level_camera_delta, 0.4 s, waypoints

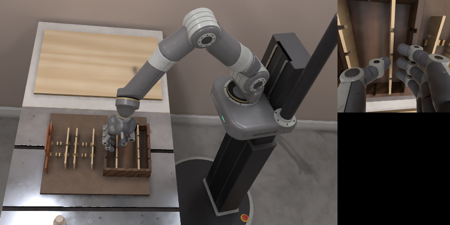R 5 1429 1017, -9 100 0, -99 -9 -6, 11, tips 0 -19 176, 30 16 178, 0 16 179, -30 16 178. Base. Camera 2384, 12 76 64, 99 -16 0

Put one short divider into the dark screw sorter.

R439486496500499500499t500500500i500500500m500500500r500500500 B500500500
